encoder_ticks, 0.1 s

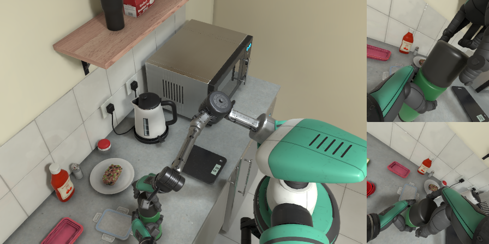R joints 120 8 -100 88 82 -94 105, 491 46 251, -1 3 -100, 88 -48 -2, 87, tips 15 -5 124, 23 95 127, 7 99 125, -10 41 68, -21 39 59. L joints 30 37 -28 102 94 -51 25, 486 30 138, -28 -87 -42, -95 32 -3, 57, tips 15 -11 124, 21 -81 125, 4 -85 125, -12 -87 121, -27 -86 109. Torso joints 322. Camera 278 640 1280, 10 -69 -72, -99 -14 -1
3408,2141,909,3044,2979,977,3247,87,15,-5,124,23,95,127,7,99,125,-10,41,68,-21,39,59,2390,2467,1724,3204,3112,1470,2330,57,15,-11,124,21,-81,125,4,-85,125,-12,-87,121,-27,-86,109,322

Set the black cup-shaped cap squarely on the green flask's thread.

3385,2244,941,3139,2933,1113,3009,87,15,-6,124,24,100,126,7,99,125,-10,40,66,-21,39,59,2391,2468,1724,3206,3112,1469,2332,42,16,-56,112,21,-58,122,4,-69,121,-12,-79,121,-26,-83,109,321
